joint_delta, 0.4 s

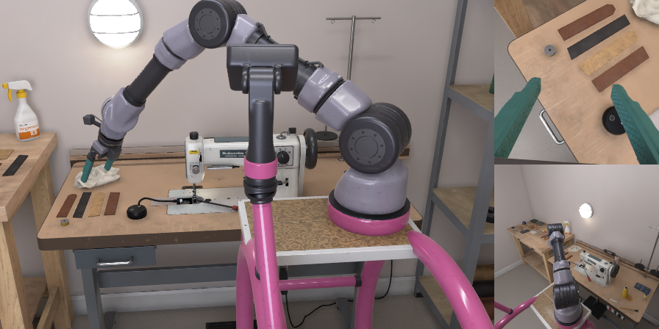R joints -55 56 6 81 142 -17 48, 655 583 182, 35 40 -85, 79 -62 4, 80. Camera -789 278 822, 91 -9 -40, -10 -100 0

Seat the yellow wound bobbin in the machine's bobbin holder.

R478639535299495442541500
